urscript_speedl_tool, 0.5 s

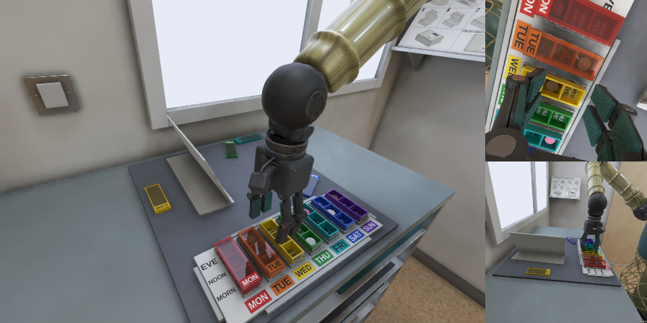R 72 322 314, -1 100 0, -61 0 79, 62. Base. Camera 398, 2 53 85, 100 -4 0

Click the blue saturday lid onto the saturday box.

speedl(in_tool([-0.227, 0.075, -0.002, 0.00, -0.01, -0.44]), a=5)
rq_move(150)
set_base([0.000, 0.000, 0.000])
